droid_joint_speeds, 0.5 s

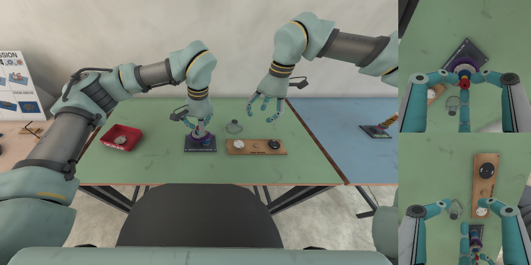R joints 112 43 -100 100 -111 113 48, 493 -231 130, 0 0 -100, -87 49 0, 58, tips 0 -37 146, 32 18 147, -32 19 147. L joints 92 14 -77 102 -132 128 115, 446 4 88, 1 -1 -100, 30 95 0, 25, tips 0 21 133, 18 -11 133, -17 -10 133. Torso joints 261. Base. Head 0 48. Camera 105 -1 454, 66 1 -75, 1 -100 0

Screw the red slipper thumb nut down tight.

[0.00, 0.00, 0.00, 0.00, 0.00, 0.00, 0.00, 0.59, 0.000, 0.000, 0.000, 0.000, 0.000, 0.000, 0.000, 0.000, 0.000, -0.17, -0.06, 0.22, -0.03, -0.41, 0.42, 1.62, 0.82, 0.000, 0.000, 0.000, 0.000, 0.000, 0.000, 0.000, 0.000, 0.000, 0.001, 0.000, 0.000, 0.000, 0.00, 0.00]
